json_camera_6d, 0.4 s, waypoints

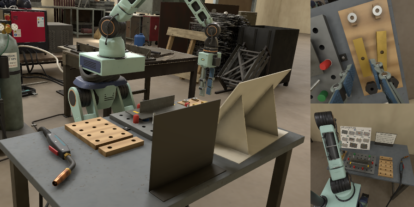R 239 -60 1505, -7 95 30, 74 -16 65, 38. Base. Camera 488, 7 -95 -31
{"arm": {"position": [0.239, -0.060, 1.505], "rotation": [-0.665, -0.269, 0.697, 0.744, -0.157, 0.649], "gripper": 0.038}, "base": [0.000, 0.000, 0.000]}

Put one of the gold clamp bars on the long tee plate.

{"arm": {"position": [0.237, -0.008, 1.522], "rotation": [-0.667, -0.267, 0.696, 0.743, -0.159, 0.650], "gripper": 0.038}, "base": [0.000, 0.000, 0.000]}
